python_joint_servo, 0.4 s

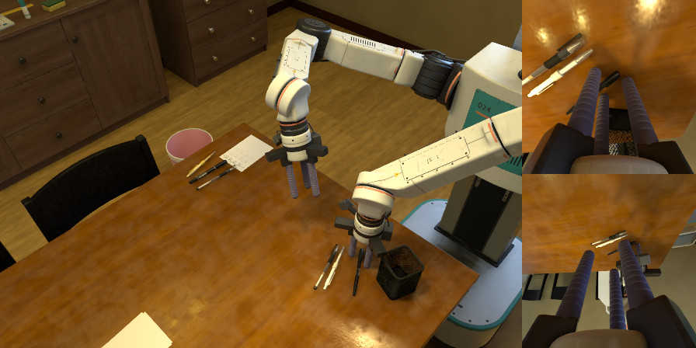R joints 116 60 80 100 86 97 63, 612 -244 175, 12 36 -93, -78 -54 -31, 44. L joints 135 -10 38 89 -10 -60 157, 565 -85 12, 0 0 -100, -100 0 0, 39. Torso joints 534. Camera 1165 242 975, -46 -54 -71, -73 68 -5
right.servo_j([2.017, 1.054, 1.395, 1.739, 1.508, 1.699, 1.105])
right.gripper.move(0.044)
left.servo_j([2.348, -0.171, 0.658, 1.549, -0.171, -1.050, 2.735])
left.gripper.move(0.039)
torso.move(0.534)

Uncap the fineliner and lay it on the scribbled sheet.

left.servo_j([2.344, -0.176, 0.654, 1.552, -0.175, -1.040, 2.735])
left.gripper.move(0.014)
